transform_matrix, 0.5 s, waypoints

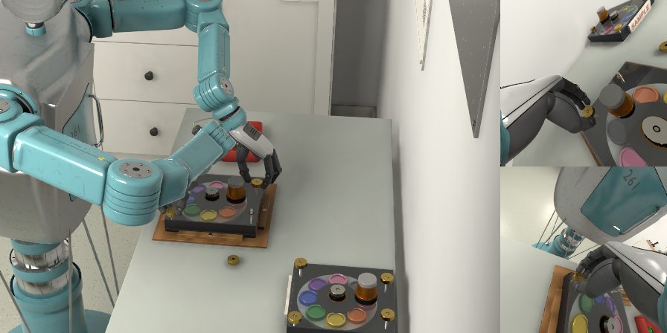R 350 -73 60, 0 0 -100, -91 41 0, 16, tips 15 31 124, 24 63 125, 6 62 125. L 518 51 61, 0 0 -100, -97 25 1, 25, tips 14 -27 124, 24 -68 125, 7 -67 124. Base. Camera 690 -1465 1150, -10 82 -57, 99 12 -1
right matrix: -0.412 -0.911 0.002 0.350 -0.911 0.412 -0.005 -0.073 0.003 -0.004 -1.000 0.060; gripper: 0.016; thumb: 0.015 0.031 0.124; index: 0.024 0.063 0.125; middle: 0.006 0.062 0.125
left matrix: -0.253 -0.968 -0.005 0.518 -0.968 0.253 0.004 0.051 -0.003 0.006 -1.000 0.061; gripper: 0.025; thumb: 0.014 -0.027 0.124; index: 0.024 -0.068 0.125; middle: 0.007 -0.067 0.124
base: 0.000 0.000 0.000

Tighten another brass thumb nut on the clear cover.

right matrix: -0.993 -0.115 -0.003 0.350 -0.115 0.993 0.000 -0.074 0.003 0.000 -1.000 0.060; gripper: 0.001; thumb: 0.017 0.044 0.120; index: 0.023 0.058 0.123; middle: 0.006 0.057 0.123
left matrix: 0.703 -0.711 -0.002 0.519 -0.711 -0.703 0.002 0.051 -0.003 0.001 -1.000 0.062; gripper: 0.027; thumb: 0.015 -0.026 0.124; middle: 0.007 -0.068 0.125
